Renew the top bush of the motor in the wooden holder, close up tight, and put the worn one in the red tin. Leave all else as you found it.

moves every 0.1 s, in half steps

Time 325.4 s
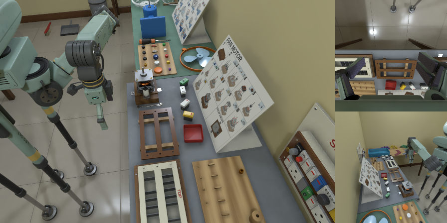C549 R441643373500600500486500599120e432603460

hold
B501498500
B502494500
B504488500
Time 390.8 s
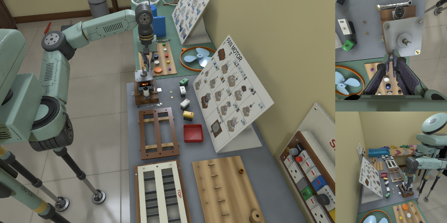C549 R472660463500600500401500487007e386617441

R494502497500388500500
R494502497500388500500
R496500496500386500500
R497500494500386500500
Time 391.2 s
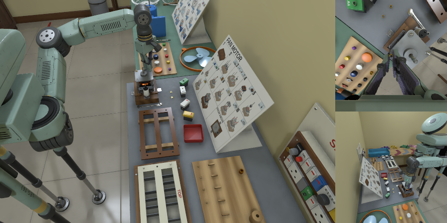C549 R471660462500600500444500417007e384612439

R497500494500386500500e497492497
R500500494500396500510
R500500497500436500507
hold
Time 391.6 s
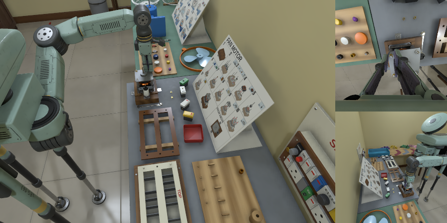C549 R471660461500600500502500400014e384609437

R500500500
R500500500500500500500
R506500500
R511500501500506500500
R508500500500540500500
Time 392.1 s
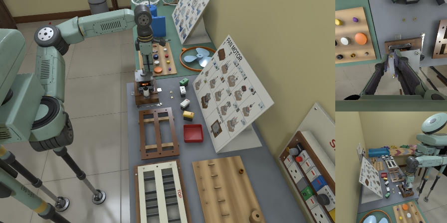C549 R471660461500600500502500400014e385610438

R503500500500574500500
R500500500500590500500
R500500500500590500500
R500500500500590500500
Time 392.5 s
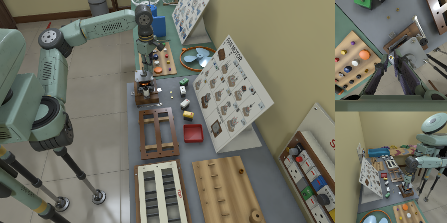C549 R472660461500600500442500418014e385614440

R501500499500586500500
R503500494500554500500
R506500492500520500492
R505500493
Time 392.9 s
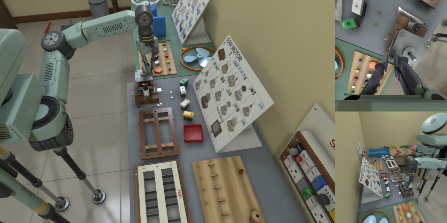C549 R473660460500600500414500449013e386617441

hold
hold
hold
R500500500500500500497
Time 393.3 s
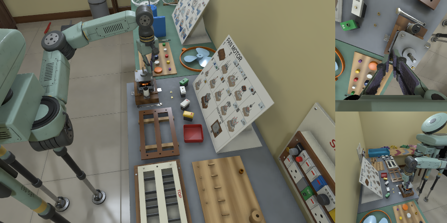C549 R473660460500600500414500449007e386617441

R500500500500492500500
R503500503500450500500
R504500504500406500500
R503500506501388501500
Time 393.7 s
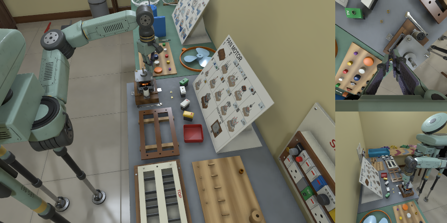C549 R473660460500600500438500421007e387615440

R503500506501384501500
R501500507500382500500
R500500506501384499500e497492497
R497500506501384501500
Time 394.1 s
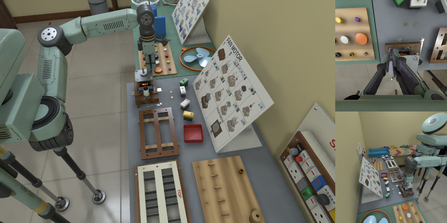C549 R474660461500600500521500402007e387610438

R497500506500384500500e499502501
R496500504500384500500e497506503
R496500504500382500500
R494500503501384501500e496500498
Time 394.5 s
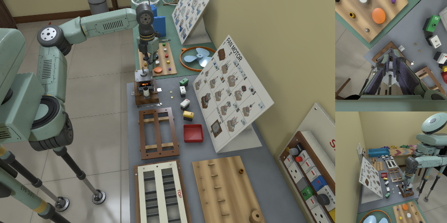C549 R473660462500600500589500454007e386609438

R494500500501384501500
R494500500500382500500e493506501
R494500497500386500500e494506503
R494500497500384500500e494502500
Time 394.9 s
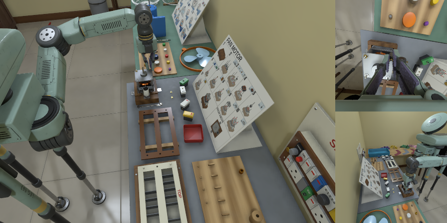C549 R471660462500600500592500539007e385610438

R496500496500384500500e497502500
R497500494500382500500e497496497
R497500494500394500507e499504501
R500500497500432500500
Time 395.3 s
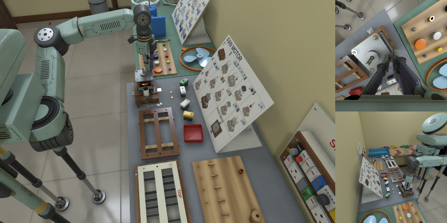C549 R470660461500600500531500595008e384611438

R501500499500476500500
R500500500500496500500
R500500500500508500500
R500500503500546500500
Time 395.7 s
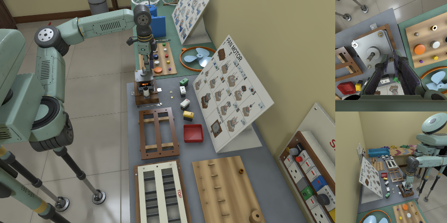C549 R471660461500600500523500597014e384611438

R501500504500588500500
R504500504499606501500e506532513
R504500504499610501500
R506500503500610500500
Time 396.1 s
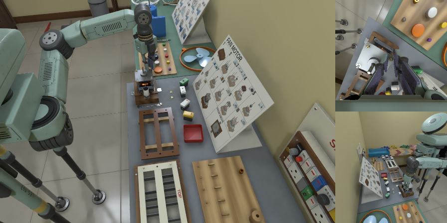C549 R471660462500600500582500557014e385617440

R507500502501612499500
R506500500500610500500e506508503
R506500500500610500500e504496499
R504500499500612500500
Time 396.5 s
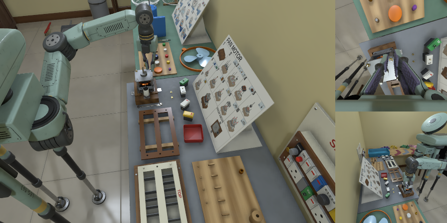C549 R473660462500600500597500476014e387619441

R504500499500610500500e506508503
R506500497500610500500e501494499
R503500494500608500500
R502500493500610500500
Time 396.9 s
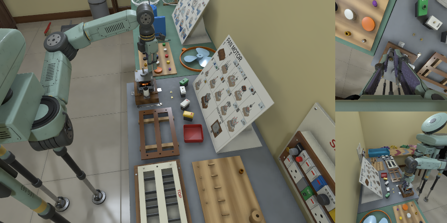C549 R473660462500600500547500412014e388619442

R503500494500610500500e500492497
R500500494500612500500
R497500494500610500500
R499502496500610500500e494502500
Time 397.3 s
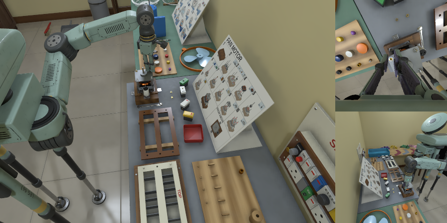C549 R473660460500600500466500406014e388620442

R497500494500610500500e493486495
R495498494500612500500
R496500498500604500492e494504500
R497502500500564500500
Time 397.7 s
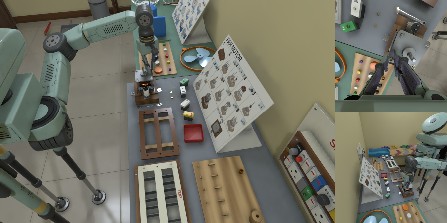C549 R473660460500600500408500460013e387619442

R499500499500522500500
hold
hold
R500498500500500500497
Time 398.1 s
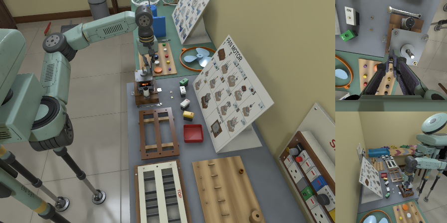C549 R473660459500600500405500469007e386620442

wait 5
R500496500
hold
hold
R503496503500454500500
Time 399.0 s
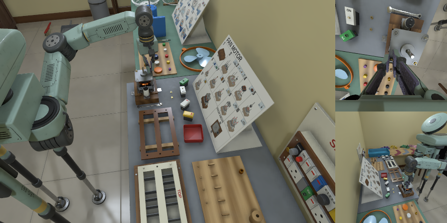C549 R473660459500600500405500469007e386620441

R504496504500406500500
R504496504500390500500e502468490
R504496504500390500500
R503496506500390500500
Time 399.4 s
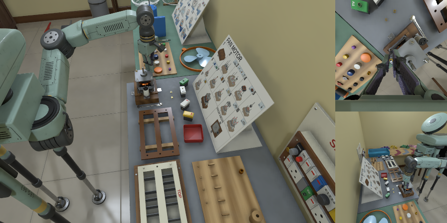C549 R474660460500600500452500412007e387614440

R501496507500388500500
R500496506500390500500
R498496507501390501500e501496499
R497496506501388501500
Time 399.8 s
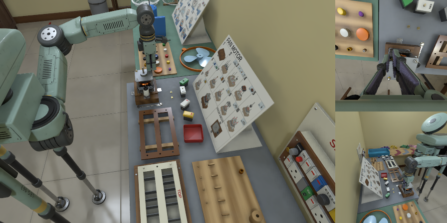C549 R474660462500600499534500406007e387611438

R497496506501390499500e497498500
R496496504501390499500e499502501
R496496504500390500500e499498499
R496496501500390500500e499502501
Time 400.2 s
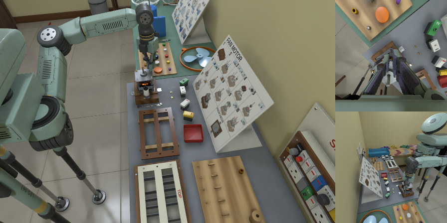C549 R473660462500600500592500462007e386610438

R496496501500390500500
R494496500500390500500e496498498
R493496498500388500500e497502500
R494496497500388500500e497496497
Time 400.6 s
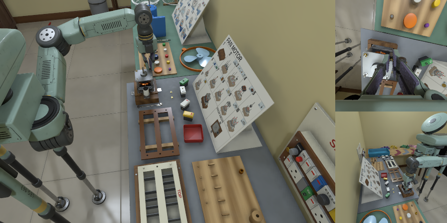C549 R472660463500600500594500533007e385611438

R496496496500390500500e497502500
R496496496500390500500
R497496494499396501507e499504501
R499496496499434501500
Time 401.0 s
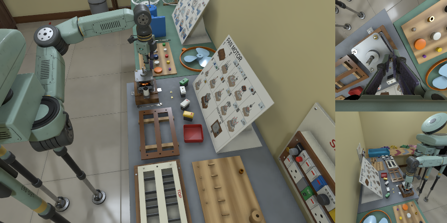C549 R471660462500600500531500595007e384610438

R499498499500476500500e500512506
hold
R500502500500508500500
R501500501499548501500
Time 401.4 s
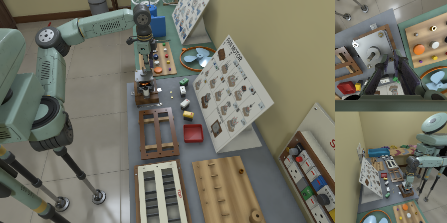C549 R471660461500600500523500597014e384612439

R503500503499588501500
R503502506500608500500
R504500504500610500500
R506500503500612500500
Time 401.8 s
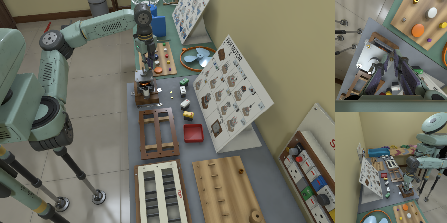C549 R471660462500600500583500556014e385617441

R507500502500610500500
R506500500500610500500e507502502
R506500500500610500500
R504500499500610500500
